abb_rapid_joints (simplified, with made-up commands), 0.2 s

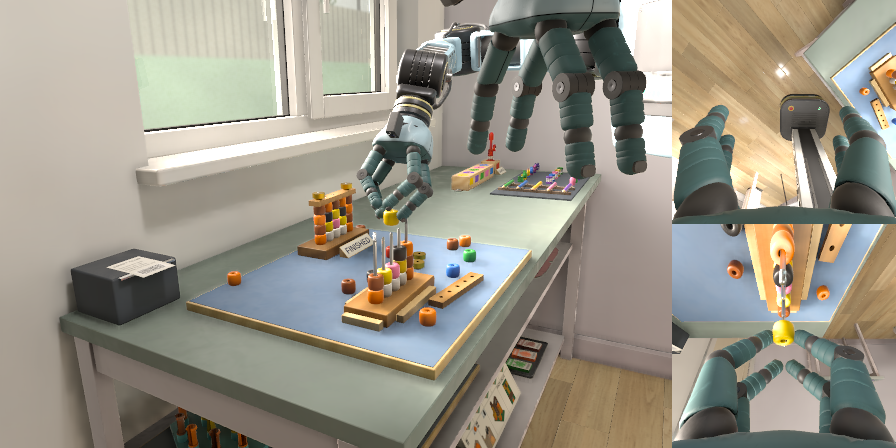R joints 99 71 -107 131 -104 49 110, 453 -157 168, 40 39 -83, -70 71 0, 18, tips 19 -17 131, 19 17 131, -19 9 128, -19 -9 129. L joints 114 48 -97 105 -72 97 -33, 446 185 289, 0 0 -100, 0 -100 0, 112, tips 19 66 131, 19 -66 131, -19 -66 131, -19 66 131. Torso joints 639. Base. Camera 684 526 337, -21 -94 -26, -97 23 -4
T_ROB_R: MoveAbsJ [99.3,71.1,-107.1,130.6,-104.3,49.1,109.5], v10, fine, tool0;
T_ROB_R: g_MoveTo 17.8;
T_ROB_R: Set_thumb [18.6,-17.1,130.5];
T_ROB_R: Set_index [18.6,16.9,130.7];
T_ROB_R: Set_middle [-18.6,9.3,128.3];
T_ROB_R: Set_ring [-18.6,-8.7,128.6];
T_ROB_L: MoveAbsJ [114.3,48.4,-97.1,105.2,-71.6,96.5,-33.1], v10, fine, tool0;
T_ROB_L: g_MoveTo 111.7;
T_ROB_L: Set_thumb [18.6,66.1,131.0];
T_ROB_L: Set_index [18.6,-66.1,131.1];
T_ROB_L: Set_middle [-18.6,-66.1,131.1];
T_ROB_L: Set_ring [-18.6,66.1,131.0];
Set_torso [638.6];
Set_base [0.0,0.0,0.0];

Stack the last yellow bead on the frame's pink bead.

T_ROB_R: MoveAbsJ [98.2,70.8,-107.7,130.3,-105.9,48.1,110.0], v30, fine, tool0;
T_ROB_R: g_MoveTo 2.8;
T_ROB_R: Set_thumb [18.6,-12.0,129.1];
T_ROB_R: Set_index [18.6,8.5,128.1];
T_ROB_R: Set_middle [-18.6,9.0,128.2];
T_ROB_R: Set_ring [-18.6,-8.1,128.2];
